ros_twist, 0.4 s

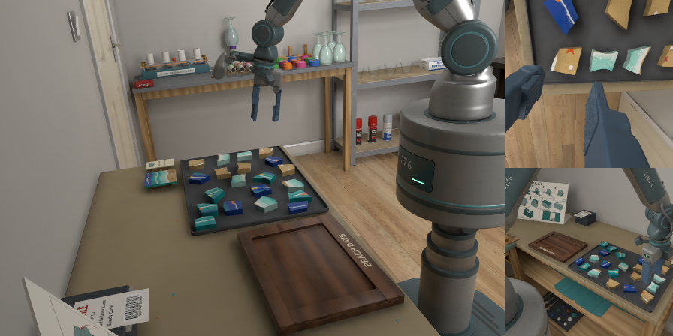R 487 -337 135, 18 -8 -98, 92 -33 20, 48. Base. Camera 856 877 515, -25 -88 -40, -95 30 -8

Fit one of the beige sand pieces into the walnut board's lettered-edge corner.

twist: {linear: {x: -0.001, y: 0.000, z: -0.088}, angular: {x: 0.00, y: 0.00, z: 0.00}}
gripper: {position: 0.048}
cmd_vel: {linear: {x: 0.000, y: 0.000}, angular: {z: 0.000}}
